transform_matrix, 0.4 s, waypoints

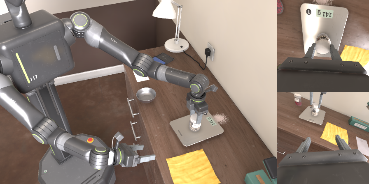R 654 116 114, 27 86 -42, 94 -14 31, 80. L 665 423 94, 0 0 -100, 94 -35 0, 46. Camera 1159 -299 1038, -58 46 -67, 67 74 -7
right matrix: -0.212 0.939 0.272 0.654 0.482 -0.142 0.865 0.116 0.850 0.315 -0.422 0.114; gripper: 0.080
left matrix: 0.352 0.936 0.001 0.665 0.936 -0.352 0.002 0.423 0.002 0.001 -1.000 0.094; gripper: 0.046

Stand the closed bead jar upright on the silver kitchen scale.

right matrix: -0.213 0.938 0.273 0.654 0.482 -0.142 0.865 0.115 0.850 0.315 -0.422 0.114
left matrix: 0.352 0.936 0.000 0.665 0.936 -0.352 0.001 0.423 0.001 0.000 -1.000 0.096; gripper: 0.072
